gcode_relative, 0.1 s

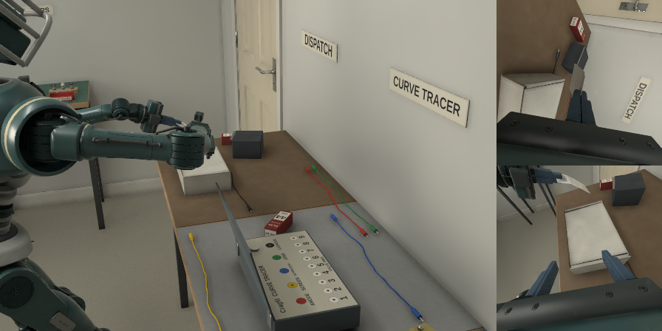R 560 -90 144, 40 66 -64, 86 -52 0, 82. L 682 154 173, 86 -35 -38, 35 -14 93, 0. Base. Camera -431 -1405 785, 63 68 -38, 72 -69 -3

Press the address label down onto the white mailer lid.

T1 G91 G1 X18.6 Y2.5 Z-0.1 A0.1 B0.5 C-3.8 S42.0
T2 G91 G1 X-8.5 Y-23.1 Z-1.9 A0.5 B1.0 C-1.5 S0.0
